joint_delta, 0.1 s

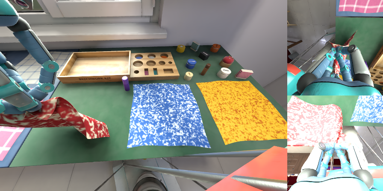R joints 76 7 -68 97 -91 91 74, 256 83 1001, -27 8 -96, -86 -47 21, 0, tips 0 -7 123, 6 0 116, 0 6 123, -9 0 123. L joints 74 61 -74 125 -79 92 105, 307 225 1014, -26 9 -96, 87 46 -20, 3, tips 0 10 120, 4 0 127, 0 -6 128, -2 0 124. Torso joints 521. Base. Head -22 55. Camera 143 -27 1103, 53 -21 -82, -37 -93 0

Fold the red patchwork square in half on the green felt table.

R512498503511501507517500t500533470i473500474m500458450r539500455 L507508506515505504509497t500473478i447500439m500554438r541500447 E500499
